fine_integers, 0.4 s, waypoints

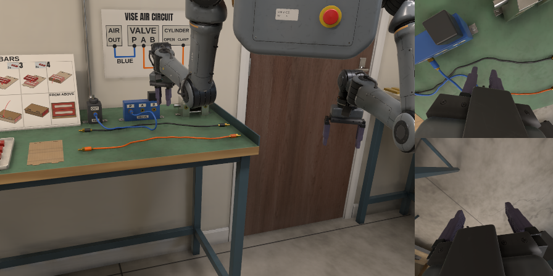R 245 -186 79, 0 0 -100, 0 -100 0, 94. L 474 487 101, 13 -1 -99, -7 -100 0, 30. Base. Camera -1046 55 545, 92 15 -35, 17 -98 4
24544,-18638,7915,31407,1,-8,9400,47400,48667,10087,31316,-1171,2066,2972,0,0,0

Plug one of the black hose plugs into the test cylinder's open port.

24543,-18633,7918,31416,0,1,9400,49308,38206,9036,30011,-7796,1867,2972,-8,-3,1
